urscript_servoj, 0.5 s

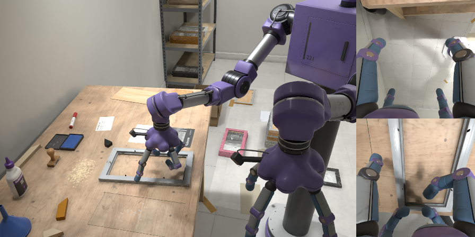R joints 52 -3 51 42 -125 -135, 758 -225 47, 4 0 -100, -100 -1 -4, 134, tips 0 -119 176, 35 0 132, 0 34 132, -34 0 132. L joints 81 3 30 55 -146 140, 791 319 290, -2 6 -100, -8 -100 -6, 195, tips 0 110 179, 110 0 179, 0 -110 179, -110 0 179. Camera 1265 559 855, -51 -67 -54, -78 62 -4
servoj([0.9005, -0.0520, 0.8853, 0.7255, -2.1787, -2.3530]) # right
rq_move(81) # right
set_thumb([0.000, -0.119, 0.176]) # right
set_index([0.035, 0.000, 0.132]) # right
set_middle([0.000, 0.034, 0.132]) # right
set_ring([-0.034, 0.000, 0.132]) # right
servoj([1.4222, 0.0602, 0.5160, 0.9664, -2.5519, 2.4392]) # left
rq_move(0) # left
set_thumb([0.000, 0.110, 0.179]) # left
set_index([0.110, 0.000, 0.179]) # left
set_middle([0.000, -0.110, 0.179]) # left
set_ring([-0.110, 0.000, 0.179]) # left

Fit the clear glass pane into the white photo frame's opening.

servoj([0.8950, -0.0532, 0.8628, 0.7044, -2.1351, -2.3700]) # right
